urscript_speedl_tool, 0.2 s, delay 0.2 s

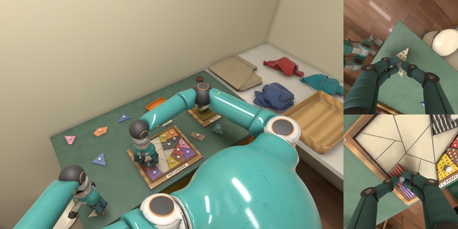R -110 846 498, 5 100 0, 100 -5 1, 5, tips 0 -12 144, 12 11 146, -12 10 146. L -288 834 306, 5 100 -2, -93 5 36, 4, tips 0 10 145, 12 -11 146, -12 -11 146. Base. Camera 882, -1 73 68, 100 1 0

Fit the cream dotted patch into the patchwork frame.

speedl(in_tool([0.000, 0.000, 0.000, 0.00, 0.00, 0.00]), a=5) # right
rq_move(220) # right
set_thumb([0.000, 0.000, 0.000]) # right
set_index([0.000, 0.000, 0.000]) # right
set_middle([0.000, 0.000, 0.000]) # right
speedl(in_tool([0.000, 0.000, 0.000, 0.00, 0.00, 0.00]), a=5) # left
rq_move(255) # left
set_thumb([0.000, 0.000, 0.000]) # left
set_index([0.000, 0.000, 0.000]) # left
set_middle([0.000, 0.000, 0.000]) # left
set_base([0.000, 0.000, 0.00])
